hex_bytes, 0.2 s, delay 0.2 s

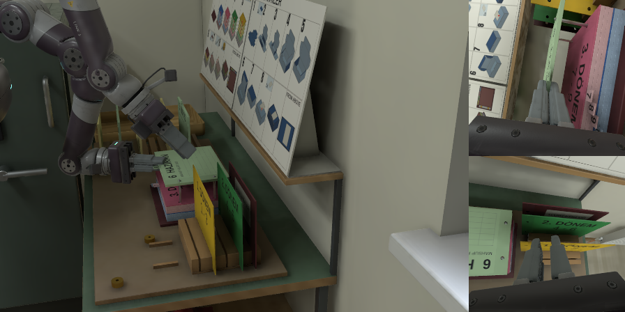R -107 417 1081, 67 75 -2, 35 -34 -87, 16. L -189 520 1262, 99 -1 -17, 1 100 0, 5. Base. Camera 1391, -1 37 93, 100 2 0

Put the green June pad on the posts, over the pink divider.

800800800800800800D477FB87080079D81E855FEB800800800
